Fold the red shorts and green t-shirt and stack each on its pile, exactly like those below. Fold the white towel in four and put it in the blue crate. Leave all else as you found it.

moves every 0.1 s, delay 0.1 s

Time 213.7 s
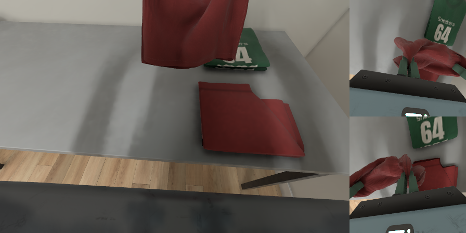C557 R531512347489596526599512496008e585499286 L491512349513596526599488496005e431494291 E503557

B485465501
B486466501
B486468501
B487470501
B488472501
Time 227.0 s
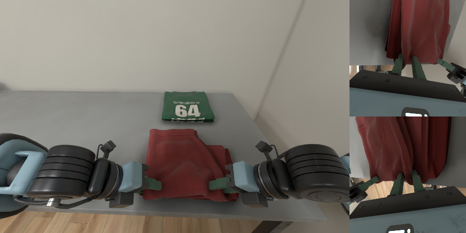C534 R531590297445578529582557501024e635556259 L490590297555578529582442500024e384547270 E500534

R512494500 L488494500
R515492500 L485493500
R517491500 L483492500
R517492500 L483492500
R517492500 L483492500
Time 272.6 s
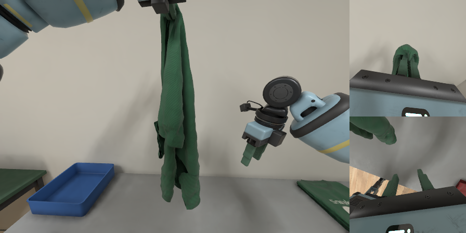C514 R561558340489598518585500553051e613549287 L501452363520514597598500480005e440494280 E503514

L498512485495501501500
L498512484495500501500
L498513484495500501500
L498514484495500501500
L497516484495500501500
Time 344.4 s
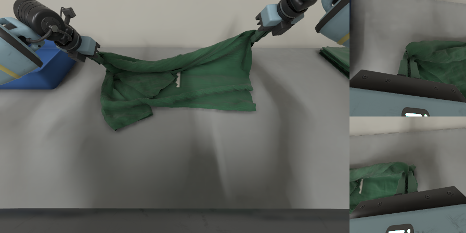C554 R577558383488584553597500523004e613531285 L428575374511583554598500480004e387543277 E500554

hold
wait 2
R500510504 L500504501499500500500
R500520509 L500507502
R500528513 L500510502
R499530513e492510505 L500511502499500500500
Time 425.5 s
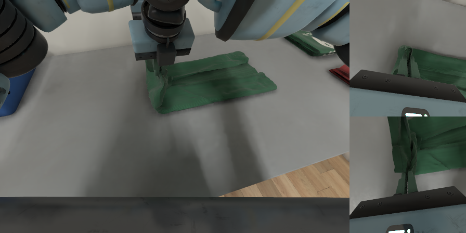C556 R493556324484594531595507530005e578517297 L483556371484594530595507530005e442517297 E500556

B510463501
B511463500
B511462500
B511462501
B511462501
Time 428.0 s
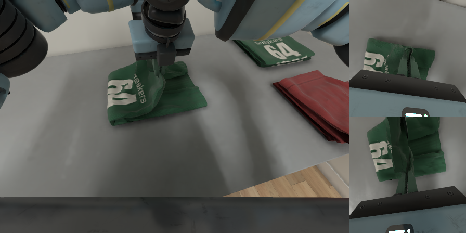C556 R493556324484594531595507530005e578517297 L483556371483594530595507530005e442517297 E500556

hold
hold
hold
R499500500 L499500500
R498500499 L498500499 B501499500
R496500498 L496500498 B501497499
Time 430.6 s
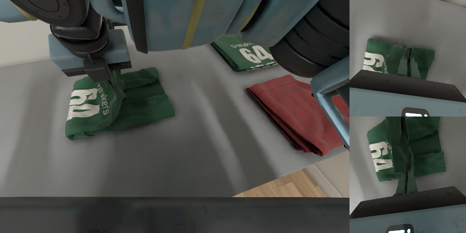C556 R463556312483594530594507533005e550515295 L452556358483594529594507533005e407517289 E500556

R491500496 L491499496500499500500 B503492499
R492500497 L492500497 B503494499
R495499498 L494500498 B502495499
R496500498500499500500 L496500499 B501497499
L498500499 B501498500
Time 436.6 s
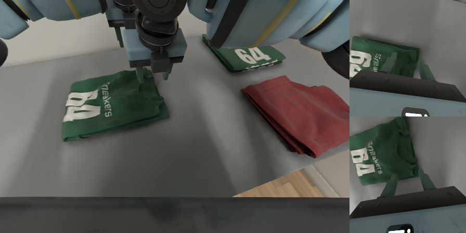C556 R488559321480594526594511533056e575519297 L466559365480595526594510533056e425519295 E500556

R500500500
B500501500
B498505501
B496511502
B495517502
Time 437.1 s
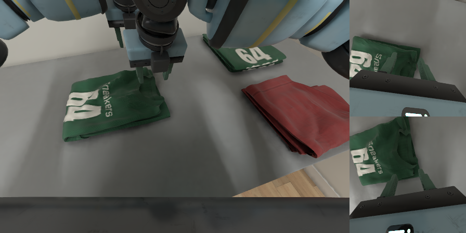C556 R488559321480594526594511533056e576519297 L466559365480595526594511534056e425519295 E500556

B493522502
B491527503
B490530504
B490532504
B489534504
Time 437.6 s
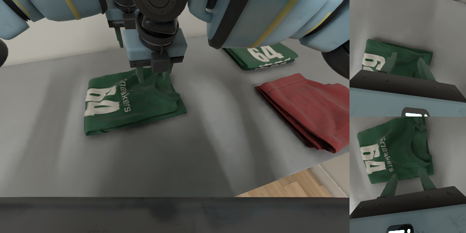C556 R488559321480594526594511533056e577519298 L466559365480595526594511534056e427519296 E500556

B488535505
B489535505
B489533504
B490531504
B491528504
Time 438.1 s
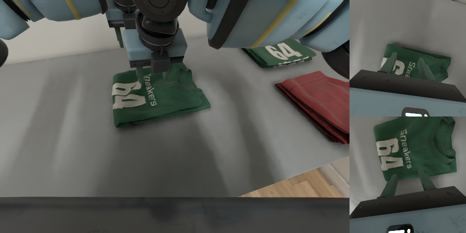C556 R488559321480594526594511533056e576519297 L466559365480595526594510534056e425519295 E500556

B492524503
B493520502
B495515502
B497509501
hold
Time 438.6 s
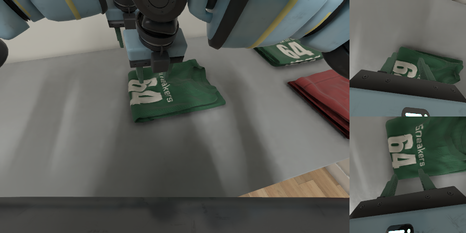C556 R488559321480594526594510533056e576519298 L466559365480595526594510533056e426519296 E500556

hold
hold
hold
hold
hold
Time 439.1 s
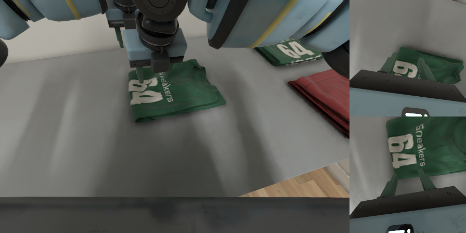C556 R488559321480594526594511533056e576519297 L466559365480595526594510534056e425519295 E500556

hold
R494502497499500498500 L498503499499501498500
R487505494498501496500 L495507498498501496500
R483507493497501495500 L492510498497501494500
R482510492496501494503 L491512498496502493503
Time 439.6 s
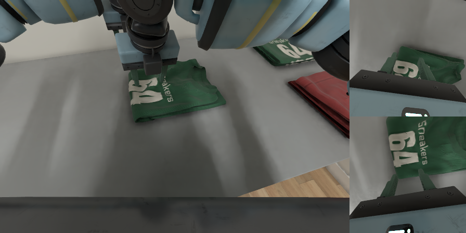C556 R485561319484596524594508532056e571519298 L465562365484596524594507532056e423520295 E500556

R482513492496501493500 L492515497495502493500
R483516492496501492500 L493517497495502493500
R485519492496501492500 L494519498495502492500
R486521493495501492500 L495522498495502491500
R490522494495501492500 L497523498495502491500
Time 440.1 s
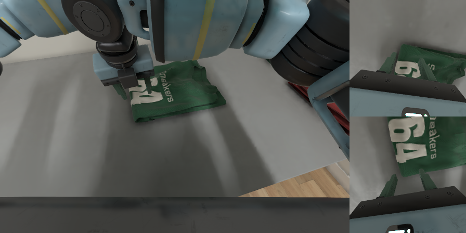C556 R476569315499599517595496530059e555520297 L461571363500599515596496528059e416526294 E500556

R494524495496501492500 L499523498496502492500
R497525497497501495500e487509498 L500525499497502495500
R500526499498500497500 L500526500
R501527501499500498500 L501525500
R500528501 L500525500
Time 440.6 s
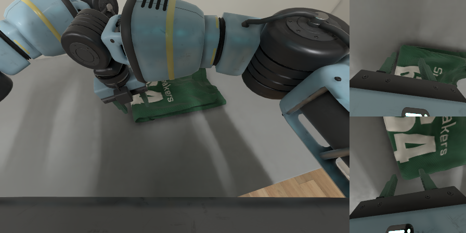C556 R473583313510599510595488530059e545526296 L460584362510599510596488526059e412535293 E500556

R500526500 L499523500
R500521500 L500519500
R500512500 L501510499
R500504500500500500496 L501503500500500500496
R501501500 L501501501
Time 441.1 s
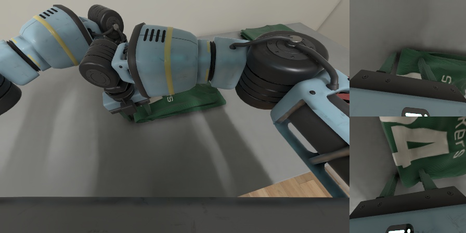C556 R473593313510599510595487529059e544533296 L460593362510599510596488526059e412540293 E500556

R502501500500500501494 L502501501500500500494
R503501501 L502501501
R502502501500500500494 L503501501500500500494
R503502501 L503501501
R503502501499500501494 L502502501499500500494
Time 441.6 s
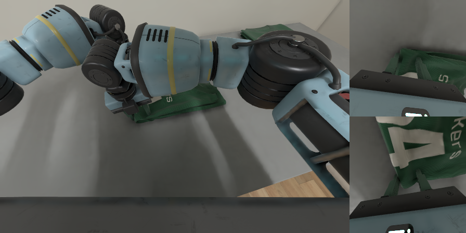C556 R475593314510599511595487530044e545533297 L462594363510599510596488526043e413540294 E500556

R503502501 L503502501
R503502501500500500494 L503502501500500500494
R503502501500500500500 L503502501
R503503501500500500494 L503502501500500501494
R504503501 L503502501
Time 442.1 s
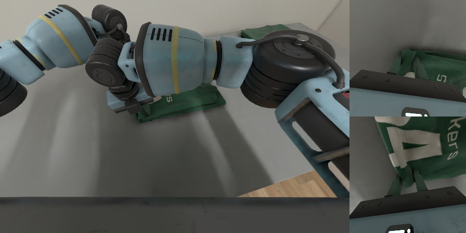C556 R476593314510599511595487530028e547533297 L464594363510599510596488526027e415540294 E500556

R504503501500500501493e505497501 L503503501500500500494
R504503502 L503503501
R503504502499500500493 L502503501499500500494
R504504502 L503503501
R504504501500500500491 L503504502500500501492
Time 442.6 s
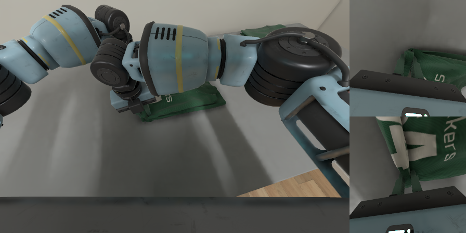C556 R478594315510599511595488530017e549532298 L465594364510599510596487526017e416540295 E500556

R505504502500500500492 L504503502500500501492
R506504502499500500495 L505503502500500500494
R505504502499500500494 L504504502500500500494
R503504501500500500495 L502504501500500500495
L501503500500500500495
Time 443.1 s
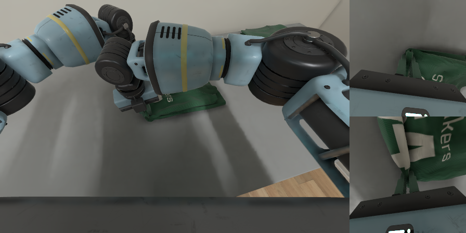C556 R479594316509599510595488530009e551532298 L467594365510599510596488526010e418540295 E500556

L501504500500500500495
hold
L500504501
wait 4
R503497502500501498500 L502496500500500499500
R504488503500501497500 L503487500500500498500
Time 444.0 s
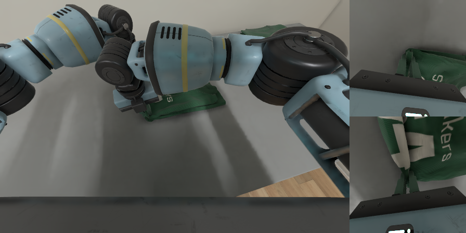C556 R479594316509599511595488530009e551532298 L467594365510599510596487526009e418540295 E500556

R504479502500500496500 L503478501501500497500
R504472501501500496500 L504472501501499496500
R505469501501500496500 L506469501501499495500
R507467502501500496500 L507468502501500496500
R508467502501500496500e499478496 L507468503501501496500
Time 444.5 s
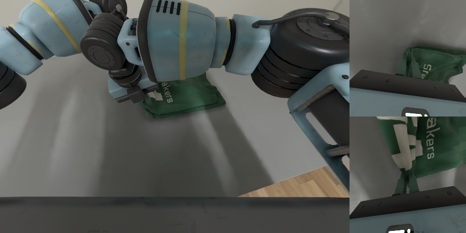C556 R482582317516598512594481529008e550526297 L469582365516598512595481526009e417535295 E500556

R508468503501500496500e499479496 L508467503501500496500
R508469503501500496500e500479495 L509470503501500496500
R508472503501500497500e501473493 L508473503501500497500
R508476503501500497500e501475493 L508476503501500497500
R507482502 L507482502
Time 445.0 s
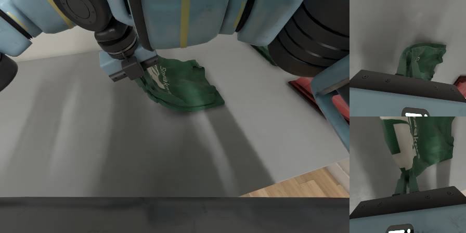C556 R487563318523596514592474529008e550510293 L474563366523596514593474526009e421526295 E500556

R503490501 L503491502
R501497501 L501497501
R500500501501500499500
hold
R500500499500500500500
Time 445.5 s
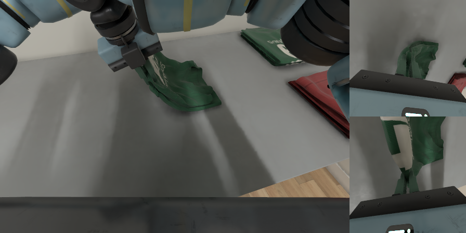C556 R488559319524596515592472529008e550509293 L475559367524596514593473525009e422525296 E500556

hold
R500500500
hold
hold
R502495501 L502494501
R504489502 L504489502
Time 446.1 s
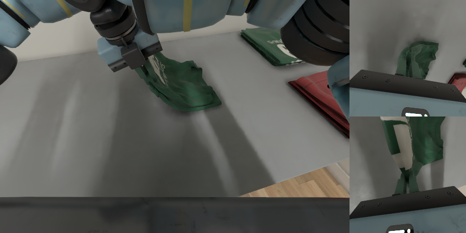C556 R488559319524596515592472529008e550509293 L475559367524596514593473525009e422525296 E500556

R506485502 L506486502
R507485502500499499500e503487496 L506484502500499499500
R507484503e504481493 L506483502
R508482503501499499500e505484494 L505482503501498499500
R509480504501498499500e505489496 L506481503501498499500
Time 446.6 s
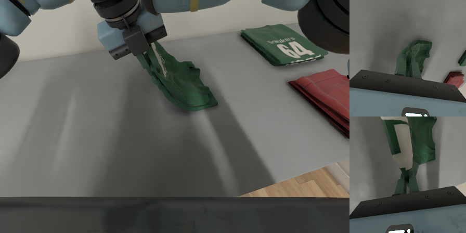C556 R491552320525596515591472529008e552503291 L478552368525596514592472526009e428521296 E500556

R510480504500498499500e505489496 L506480504500498498500
R510479505500497498500 L507479505500498498500
R511478506501497498500 L506478505501497498500
R511477506501497498500 L505478504501496498500
R512478507501496497500 L505478505501496498500
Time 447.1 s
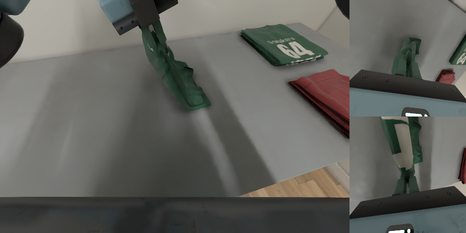C556 R497539323526595518589469534008e556496289 L481539371528595516590469531009e438513295 E500556

R513478508501496497500 L505478506502496497500
R513477508501495497500 L505477506502495497500
R513476509502493496500 L503476506502493496500
R514476511503492495500 L502477506502492496500e534482490
R515477514503490494500 L500477506502490495500e531484489
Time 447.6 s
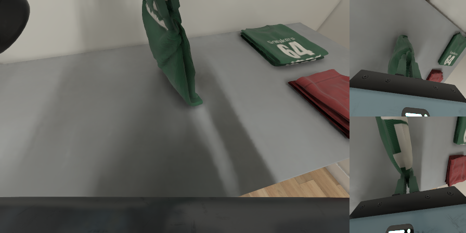C556 R503528328530593522584464541008e557492287 L484528373531593521585463537009e447506293 E500556

R517476516503489494500 L499474506504488494500e502489496
R517477517504488494500e507488494 L497477507504487493500e479495502
R516478519505486493500 L495478509505486493500
R516480521506486493500 L496479508506486493500
R516483522506486493500 L497483507506486493500
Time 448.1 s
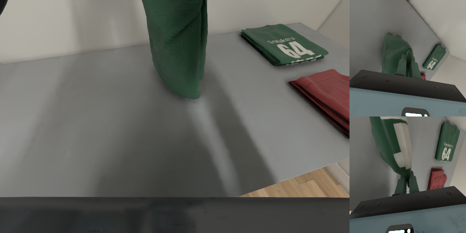C556 R512515337533587536568452555008e561487283 L483515377534587535570452552009e447501291 E500556

R515485523506486494500 L497485507506486493500
R514487525507485494500 L496486507506485493500
R514488527508485494500 L496487508507485493500
R513489528508485494500 L496488508508485493500
R511490529508484494500 L496490507508484494500
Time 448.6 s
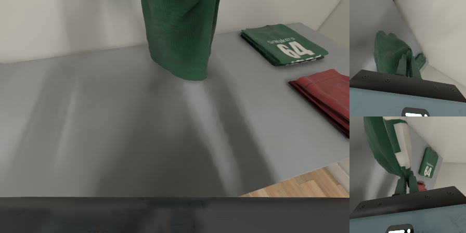C556 R520507351530578555545437564008e568485283 L481507381532578554547437562009e434502291 E500556

R510491530509484495500 L496491507508484495500
R509492530509485496500e519512506 L497492507509485495500
R509494530509486497500e518518510 L498494507509486496500
R507496529509487497500e516516508 L498495507509486497500
R506496527509487497500 L499496507509487497500
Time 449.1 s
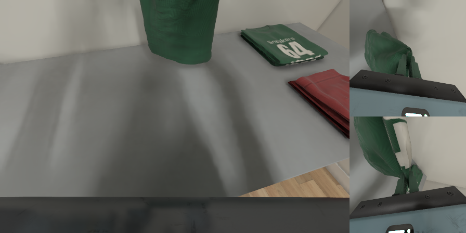C556 R525502367517565574521424562008e577491286 L479502385520565573523424561009e426502290 E500556

R505496526509488498500 L499496506509488497500
R505497525509489499500 L499497506508489498500
R504498524509490499500 L500497507507490498500
R503498522508491499500 L501498507507490499500
R502498520507491499500 L500499506507491499500
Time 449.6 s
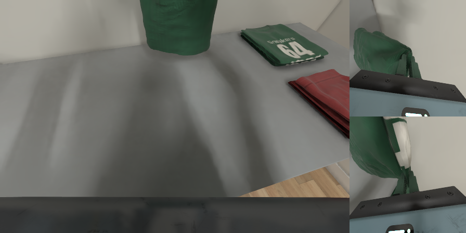C556 R528501382502552586505415552008e584497288 L479501389505552585507415552009e427501290 E500556

R502499519507492500500 L500499505507492499500
R502499517506493500500 L500499506506493500500
R501500515505494500500 L501500505505494500500
R501499509 L500500503503496500500
R500500503502499500500
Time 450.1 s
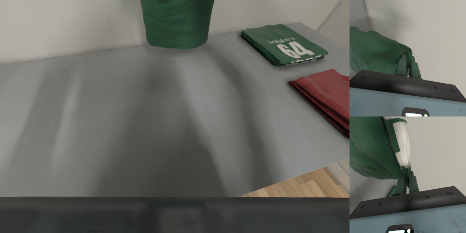C556 R529500392489542590498409542008e586502290 L479500392492542591500409542009e431502291 E500556

hold
hold
hold
hold
hold
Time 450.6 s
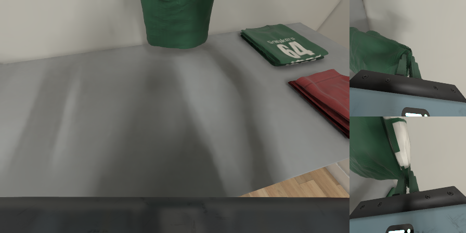C556 R529500393488540591498409540008e587503290 L479500392491541591499409541009e432502291 E500556

hold
hold
hold
hold
hold
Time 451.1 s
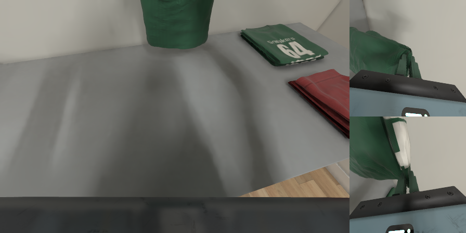C556 R529500393488540591498409540008e587503290 L479500392491541591499409541009e432502291 E500556

hold
hold
hold
hold
hold
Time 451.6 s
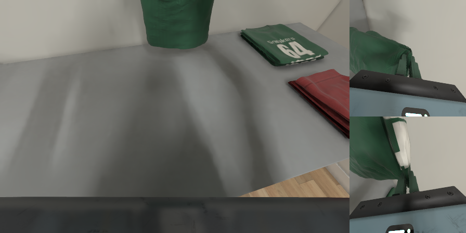C556 R529500393488540591498409540008e587503290 L479500392491541591499409541009e432502291 E500556

hold
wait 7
B500499500
B501497501
B501495501
B501493501
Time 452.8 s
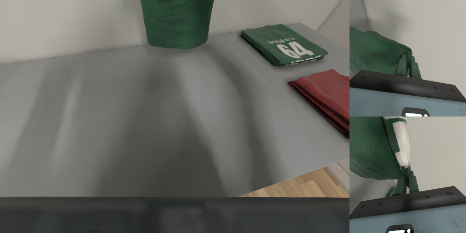C556 R529500393488540591498409540008e587503291 L479500392491541591499409541009e432502291 E500556

B501491502
B502490502
B502488502
B502486503
B503485504
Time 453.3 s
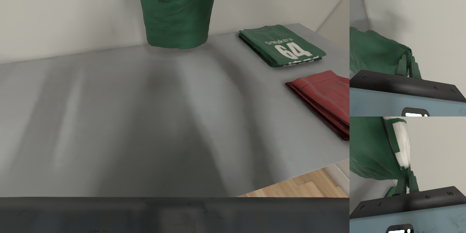C556 R529500393488540591498409540008e587503290 L479500392491541591499409541009e432502291 E500556

B503483504
B503481504
B503479504
B504478504
B504477505
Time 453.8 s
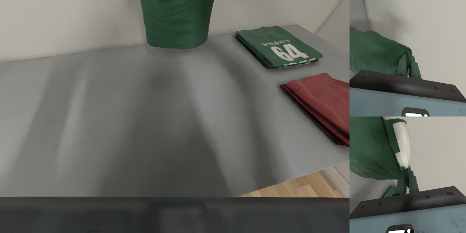C556 R529500393488540591498409540008e588503291 L479500392491541591499409541009e433502291 E500556

B504475506
B505473506
B505472506
B505471506
B505470506
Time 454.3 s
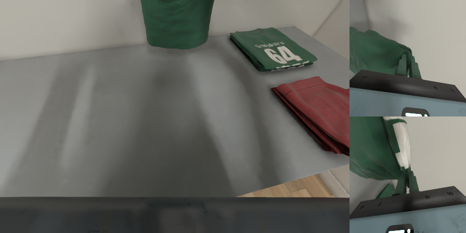C556 R529500393488540591498409540008e587503290 L479500392491541591499409541009e432502291 E500556

B505469506
B506467507
B506466507
B506465508
B506465508
